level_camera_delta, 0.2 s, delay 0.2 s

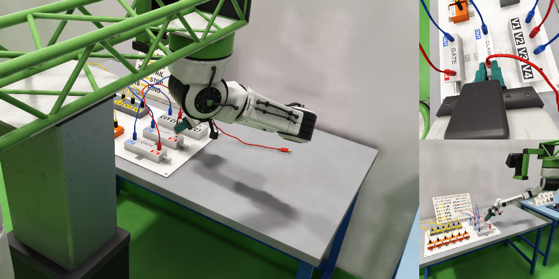R -36 874 1481, -61 71 36, 52 0 86, 15. Base. Camera 1813, 4 53 85, 100 -8 0

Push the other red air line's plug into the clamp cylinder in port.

R500507500500500500485 B500500500
